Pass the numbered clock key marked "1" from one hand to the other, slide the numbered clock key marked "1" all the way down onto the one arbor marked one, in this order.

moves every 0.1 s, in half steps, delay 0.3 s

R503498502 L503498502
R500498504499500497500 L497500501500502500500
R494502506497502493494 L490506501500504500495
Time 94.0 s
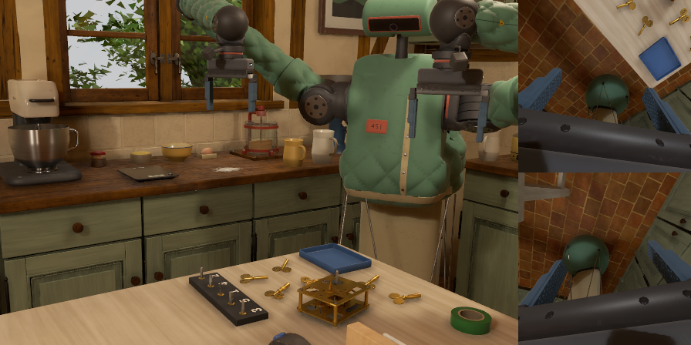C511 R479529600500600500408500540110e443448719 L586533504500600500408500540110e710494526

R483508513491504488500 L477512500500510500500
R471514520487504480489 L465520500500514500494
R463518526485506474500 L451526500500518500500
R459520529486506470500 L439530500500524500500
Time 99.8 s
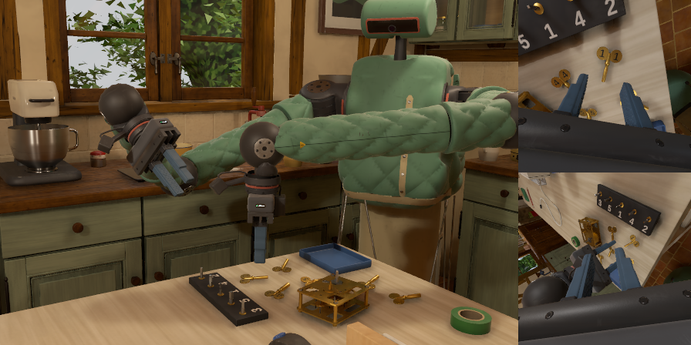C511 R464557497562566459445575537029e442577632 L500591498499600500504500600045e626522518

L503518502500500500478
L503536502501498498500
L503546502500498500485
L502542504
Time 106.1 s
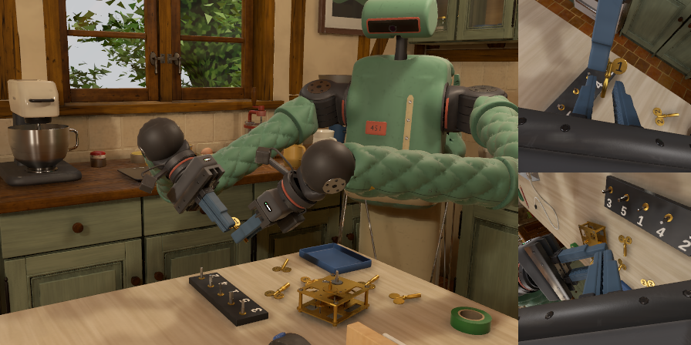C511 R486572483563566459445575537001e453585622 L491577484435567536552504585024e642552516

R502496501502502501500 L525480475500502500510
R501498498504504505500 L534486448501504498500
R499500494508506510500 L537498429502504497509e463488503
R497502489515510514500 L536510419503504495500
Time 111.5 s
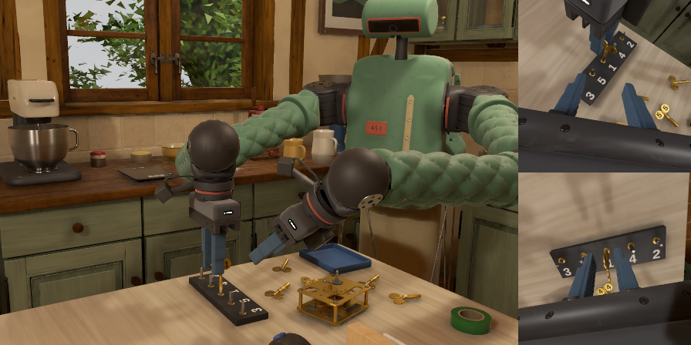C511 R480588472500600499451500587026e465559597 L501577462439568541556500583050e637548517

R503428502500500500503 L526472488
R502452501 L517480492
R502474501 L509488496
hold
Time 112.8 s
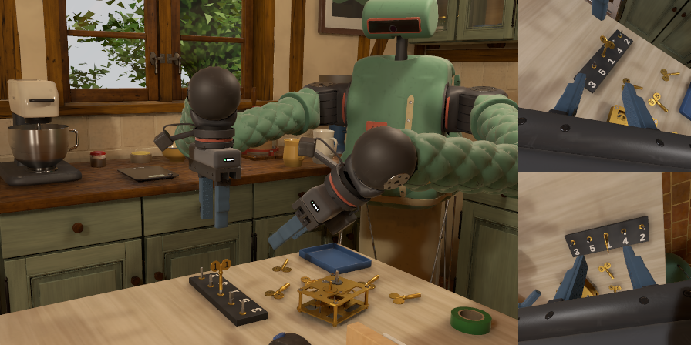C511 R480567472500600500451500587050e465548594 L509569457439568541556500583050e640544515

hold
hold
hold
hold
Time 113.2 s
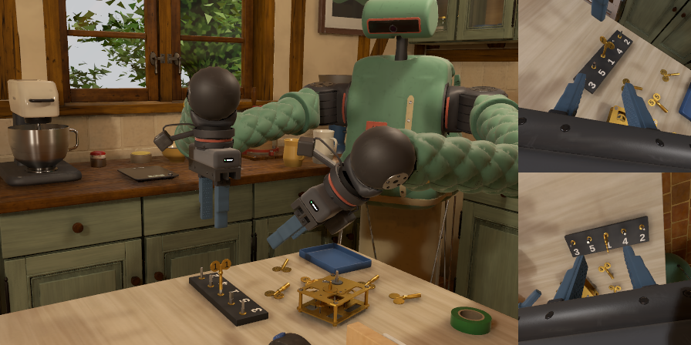C511 R480567472500600500451500587050e465548594 L508568457439568541556500583050e640544515

hold
hold
hold
hold
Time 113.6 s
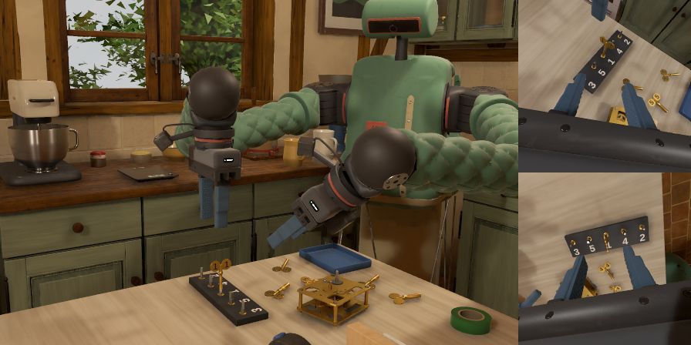C511 R480567472500600500451500587050e465548594 L508568457439568541556500583050e640544515

done
